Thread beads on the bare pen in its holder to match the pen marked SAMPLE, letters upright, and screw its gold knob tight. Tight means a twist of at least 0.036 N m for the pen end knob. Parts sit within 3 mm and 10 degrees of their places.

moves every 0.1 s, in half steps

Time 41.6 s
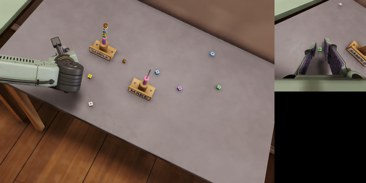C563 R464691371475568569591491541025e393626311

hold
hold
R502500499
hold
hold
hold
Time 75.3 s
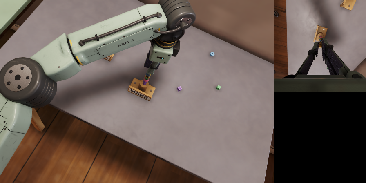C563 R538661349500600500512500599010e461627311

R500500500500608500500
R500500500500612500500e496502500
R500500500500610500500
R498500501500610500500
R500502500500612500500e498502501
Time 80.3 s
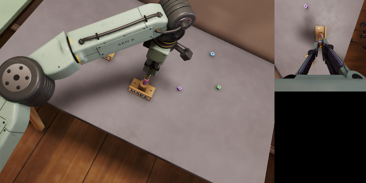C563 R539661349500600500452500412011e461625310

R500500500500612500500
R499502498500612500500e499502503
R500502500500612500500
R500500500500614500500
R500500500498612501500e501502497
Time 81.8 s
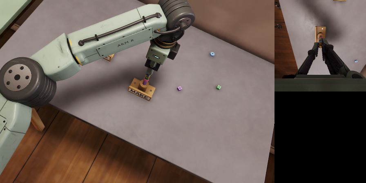C563 R538661349500600499546501589011e461628311

R500500500502612499500
R500500500500612500500e497500499
R499500503500612500500
R501500502500614500500
R500500500500614500500e500500500
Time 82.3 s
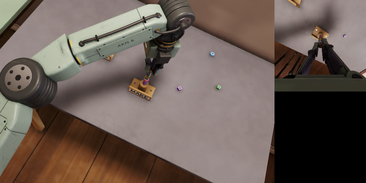C563 R538661349500600500600500506011e462628311

R500500500500612500500
R500500500499614498500
R501500502499612498500e498500501
R501500502500606500507
R500498500502568499500
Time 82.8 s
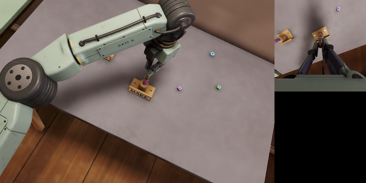C563 R538661349500600500559500419013e462628311

R500500500500520500500
R500500500500460500500
R500500500500414500500e497498499
R499500498500390500500
R499500498500388500500
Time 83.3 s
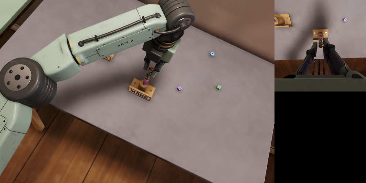C563 R538661349500600500594500465018e461628311

R500500500500388500500e500496500
R500500500500386500500
R500498500500386500500
R500500500500386500500e497496499
R502500499500390500500
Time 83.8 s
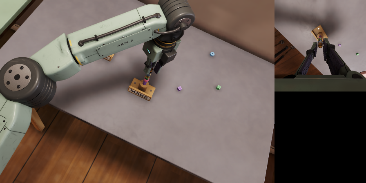C563 R538661349500600500577500564018e461628311

R499500498500388500500
R499502498498388501500e502496499
R500502500500388500500
R502498499500386500500
R500500500500390500500e502496499
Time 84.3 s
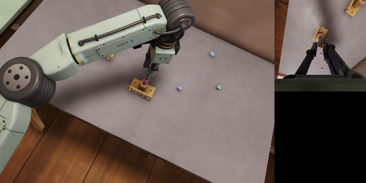C563 R539661349500600500485500599018e461628311

R501500502500388500500
R501500502500386500500
R502500499500386500500e502496499
R500500500500386500500
R500500500500388500500
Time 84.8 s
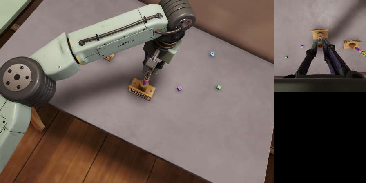C563 R539661349500600500411500546018e461627311

R501500502500386500500e498496496
R501500502500390500500
R500498500500388500500
R500500500500388500500e497496499
R500500500500386500500
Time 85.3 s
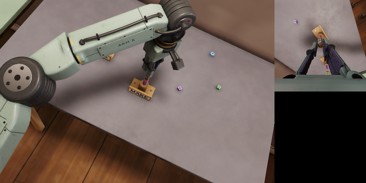C563 R539661349500600500416500446018e461626310

R498500501500388500500
R498500501500388500500e497496499
R499500503500386500500
R500498500500396500491
R499502498500432500500
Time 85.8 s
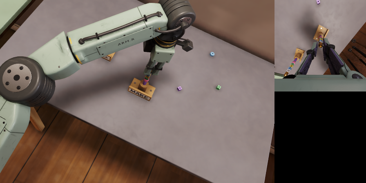C563 R539661349500600500508500400014e461625310

R500502500500474500500e497494499
R500500500500494500500
R500500500
R500500500500500500497
hold
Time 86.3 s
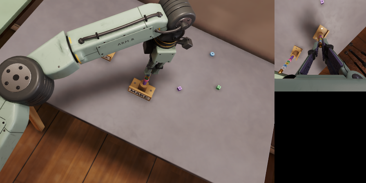C563 R539661349500600500514500401011e461624310

R500500500500508500500
R500500500500546500500
R500500500500588500500
R500500500500610500500e500502500
R502500499500614500500
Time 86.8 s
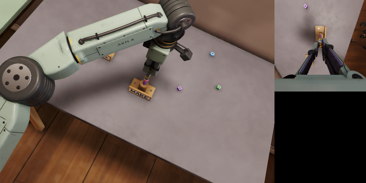C563 R539661349500600500461500408011e461625310

R500500500500612500500
R500500500500610500500e498502501
R500500500500612500500
R500500500500612500500
R499500498500612500500e501502502
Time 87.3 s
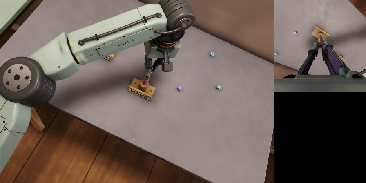C563 R539661349500600500400500497011e461627311

R499500498500614500500
R500500500500612500500
R500500500500612500500e503500501
R500500500500610500500
R499500498500612500500
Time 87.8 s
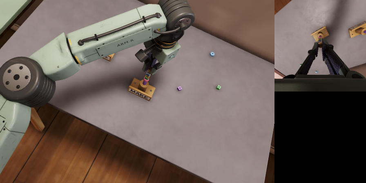C563 R539661349501600500447500585011e461627311

R499500498501612502500e502500499
R500500500501612502500
R500500500500610500500
R498500501500614500500e498500501
R498500501500614500500
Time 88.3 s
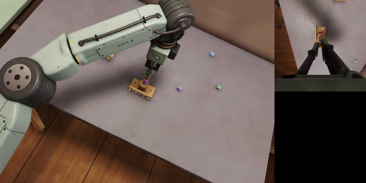C563 R539661349500600500537500593011e461628311

R498500501500612500500
R500500500500614500500e500498500
R500500500500614500500
R500500500500614500500
R501500502500612500500
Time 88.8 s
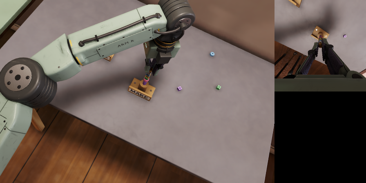C563 R538661349500600500600500505011e461628311

R501500502500614500500e499498498
R500500500499612498500
R500500500499614498500
R501500502500604500507
R501500502500570500500e501494497
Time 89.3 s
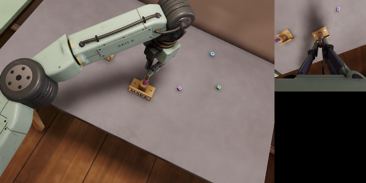C563 R538661349500600500565500424011e462629311

R500500500500522500500
R500500500500460500500
R499500498500412500500
R499500498500392500500
R500500500500386500500e496496500
